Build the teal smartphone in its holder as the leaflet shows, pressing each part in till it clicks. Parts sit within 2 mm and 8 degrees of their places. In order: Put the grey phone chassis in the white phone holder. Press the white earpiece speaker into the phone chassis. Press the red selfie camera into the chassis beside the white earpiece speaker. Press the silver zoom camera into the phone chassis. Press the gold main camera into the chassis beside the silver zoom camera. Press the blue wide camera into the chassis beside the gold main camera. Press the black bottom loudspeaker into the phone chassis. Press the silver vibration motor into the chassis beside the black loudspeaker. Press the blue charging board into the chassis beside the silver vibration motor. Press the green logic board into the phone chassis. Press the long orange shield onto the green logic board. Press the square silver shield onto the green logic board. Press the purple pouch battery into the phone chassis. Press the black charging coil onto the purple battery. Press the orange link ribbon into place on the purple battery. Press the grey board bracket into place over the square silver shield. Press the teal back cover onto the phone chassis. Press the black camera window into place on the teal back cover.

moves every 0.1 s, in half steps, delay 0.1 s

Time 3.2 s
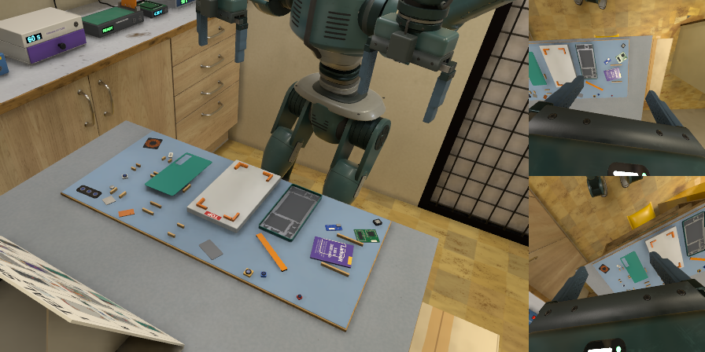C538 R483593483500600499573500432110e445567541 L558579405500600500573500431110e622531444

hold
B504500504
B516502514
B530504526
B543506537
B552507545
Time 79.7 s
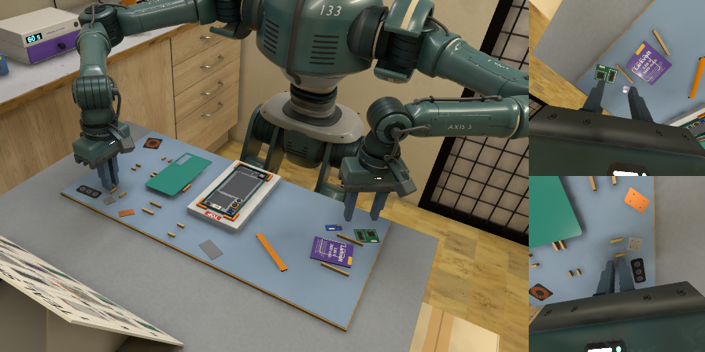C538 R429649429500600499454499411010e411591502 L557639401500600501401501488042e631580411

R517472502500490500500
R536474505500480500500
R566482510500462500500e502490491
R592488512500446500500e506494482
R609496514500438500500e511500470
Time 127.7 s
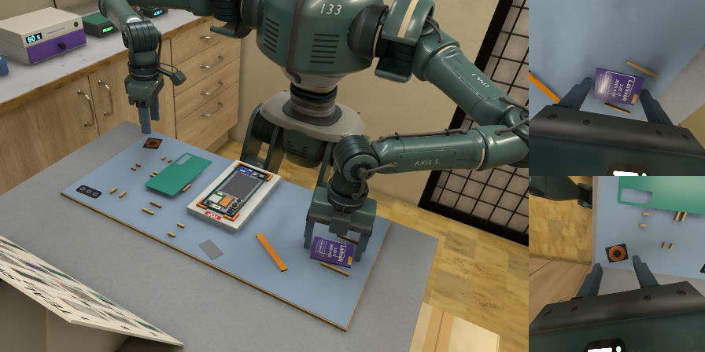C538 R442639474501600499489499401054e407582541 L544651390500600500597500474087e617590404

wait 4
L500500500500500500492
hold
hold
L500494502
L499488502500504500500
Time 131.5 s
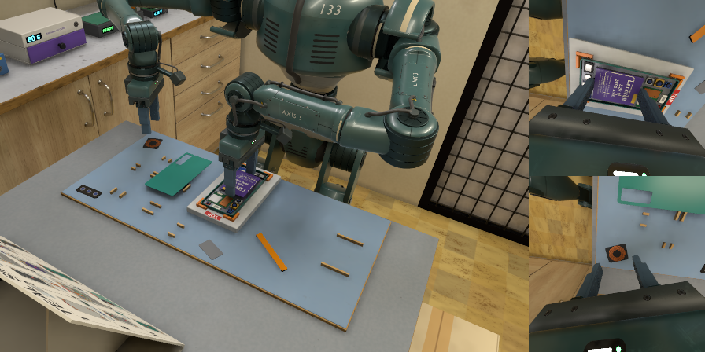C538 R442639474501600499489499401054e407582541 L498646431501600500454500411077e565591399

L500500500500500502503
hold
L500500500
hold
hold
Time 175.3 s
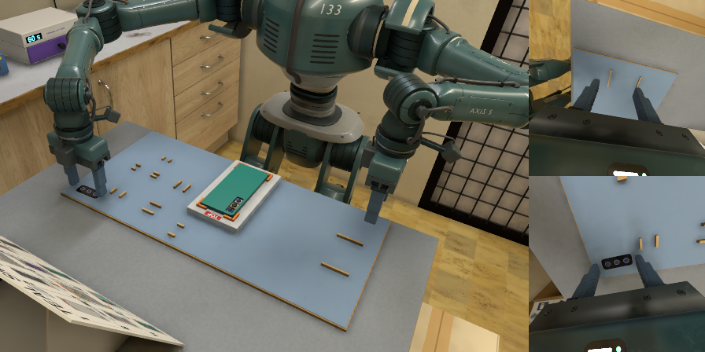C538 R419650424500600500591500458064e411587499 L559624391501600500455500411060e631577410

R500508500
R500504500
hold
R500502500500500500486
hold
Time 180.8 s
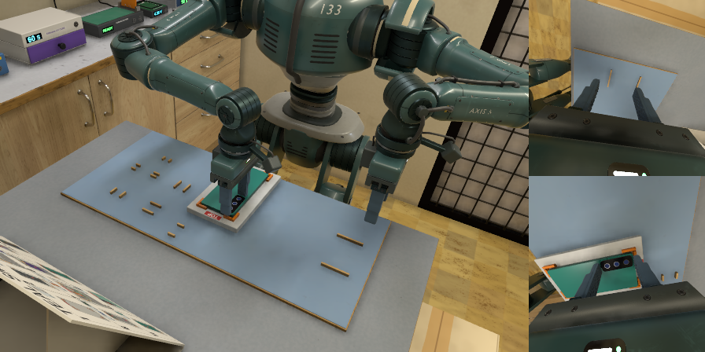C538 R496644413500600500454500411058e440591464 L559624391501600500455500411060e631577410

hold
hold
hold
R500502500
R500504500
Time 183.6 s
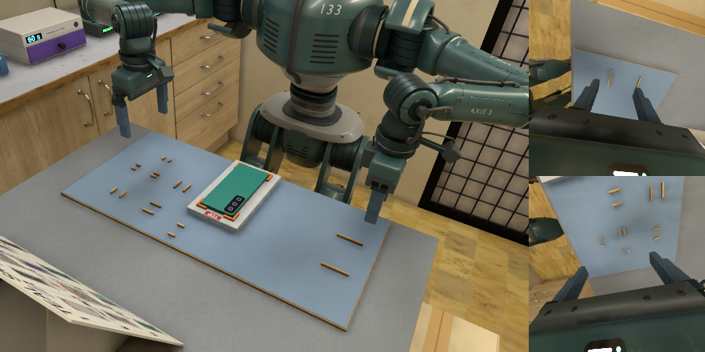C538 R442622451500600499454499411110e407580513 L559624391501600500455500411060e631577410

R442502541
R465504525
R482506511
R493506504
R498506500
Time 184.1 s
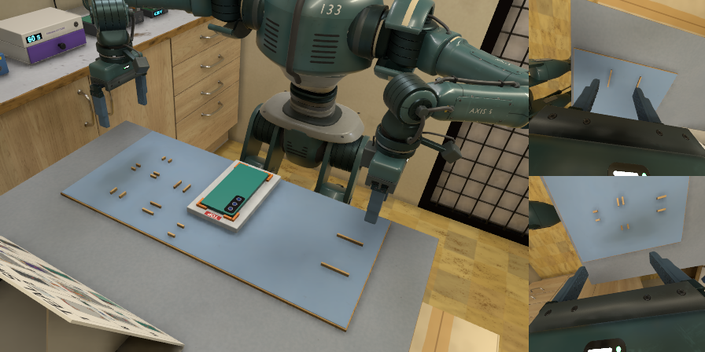C538 R431623459500600499454499411110e406580529 L559624391501600500455500411060e631577410

R500504500
hold
hold
hold
hold
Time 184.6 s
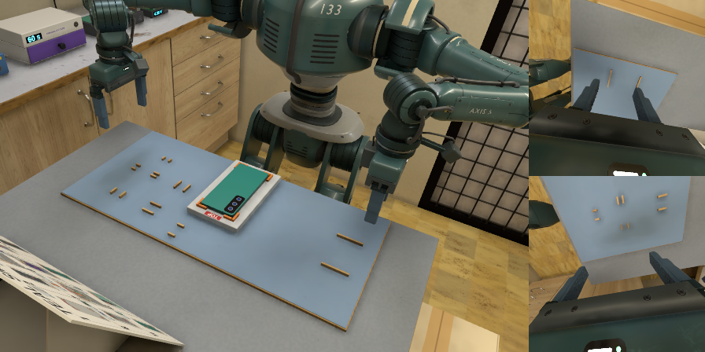C538 R431624459500600499454499411110e406580529 L559624391501600500455500411060e631577410

hold
hold
hold
hold
hold
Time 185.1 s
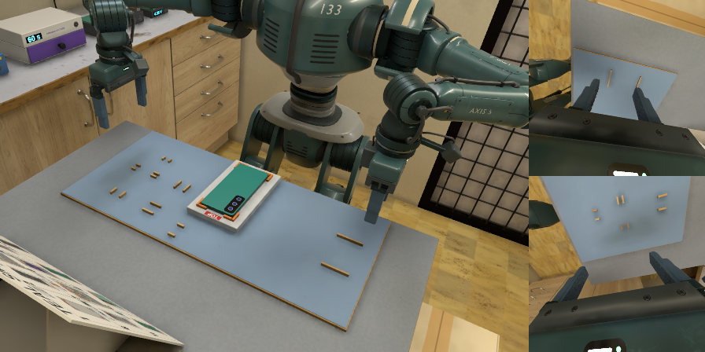C538 R431624459500600499454499411110e406580529 L559624391501600500455500411060e631577410

done
